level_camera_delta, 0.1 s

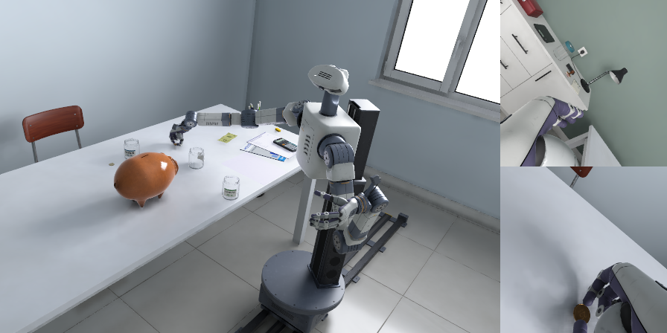R -318 1114 2191, 0 100 0, -75 0 66, 10, tips 18 29 107, 18 63 108, 6 44 66, -10 40 59, -21 40 53. L 290 750 1133, -98 -3 19, 19 -19 96, 96, tips 15 12 123, 21 -106 124, 4 -106 125, -13 -107 122, -28 -104 102. Base. Camera 1119, 5 48 87, 100 -10 0

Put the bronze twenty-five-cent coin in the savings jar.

R499475493504498505490t500503498i501494497m500501497r500501498l500501498 L500500500 B500500500
